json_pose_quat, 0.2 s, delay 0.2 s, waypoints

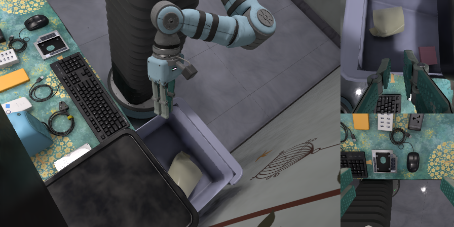R 552 -212 366, 0 0 -100, 0 -100 0, 120. L 342 521 418, 24 53 -82, 94 8 32, 19. Camera 559 669 982, -35 -21 -91, -79 58 18
{"right": {"position": [0.552, -0.212, 0.366], "rotation": [0.000, 1.000, 0.000, 0.000], "gripper": 0.120}, "left": {"position": [0.342, 0.521, 0.418], "rotation": [0.082, -0.613, -0.730, -0.291], "gripper": 0.019}}

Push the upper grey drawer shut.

{"right": {"position": [0.552, -0.212, 0.367]}, "left": {"position": [0.295, 0.452, 0.370], "rotation": [0.109, -0.725, -0.637, -0.239], "gripper": 0.000}}
